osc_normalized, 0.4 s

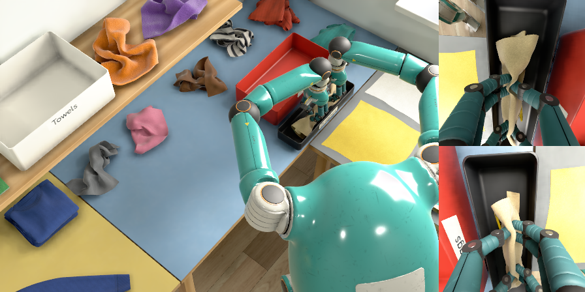R 592 -156 57, -1 1 -100, -82 -57 0, 0, tips 0 -8 144, 12 6 145, -12 6 145. L 529 -68 54, 1 0 -100, 82 58 0, 0, tips 0 5 144, 12 -8 146, -12 -7 145. Base. Camera -578 480 1614, 56 -11 -82, -24 -97 -4

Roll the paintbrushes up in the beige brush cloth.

[0.005, -0.004, 0.046, 0.000, 0.000, 0.000, 1.00, 0.000, 0.000, 0.000, 0.000, 0.000, 0.000, 0.000, 0.000, 0.000, 0.000, 0.000, 0.047, 0.000, 0.000, 0.000, 1.00, 0.000, 0.000, 0.000, 0.000, 0.000, 0.000, 0.000, 0.000, 0.000, 0.000, 0.000, 0.000]
